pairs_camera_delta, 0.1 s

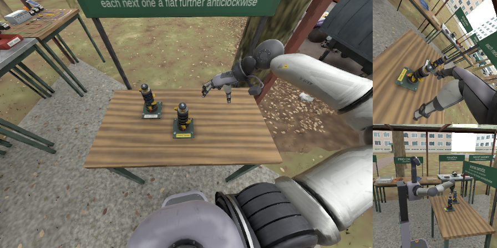R 117 -104 485, 0 55 84, -94 -30 19, 81, tips 13 -11 103, 20 88 104, 5 90 105, -9 34 55. Base. Head -11 57. Camera 627, 0 -55 -84

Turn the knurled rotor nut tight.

done
